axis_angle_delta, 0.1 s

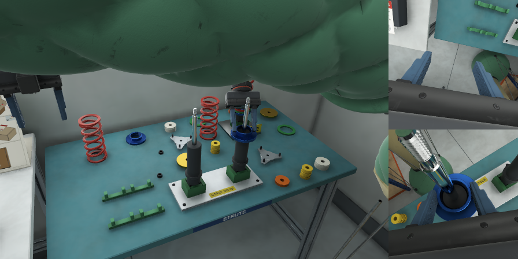R 561 192 227, -69 18 -71, 26 97 0, 56. L 464 745 420, 0 0 -100, 10 -100 0, 72. Camera -136 605 744, 79 -27 -55, -31 -95 2

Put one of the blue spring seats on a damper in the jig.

right position: 0.0 0.0 -1.9; gripper: 4.6
left position: 0.0 0.0 0.0
